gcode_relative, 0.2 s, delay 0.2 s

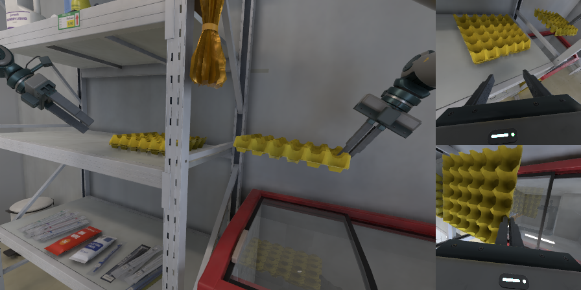R 255 -778 1021, 44 27 -85, -62 -60 -51, 5. L 615 -71 1062, 6 -76 -65, -87 -36 34, 82. Camera -133 -247 1112, 93 -35 -14, -35 -94 6

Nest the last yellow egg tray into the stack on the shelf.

T1 G91 G1 X16.6 Y22.6 Z21.9 A-0.4 B-0.1 C0.6 S5.8
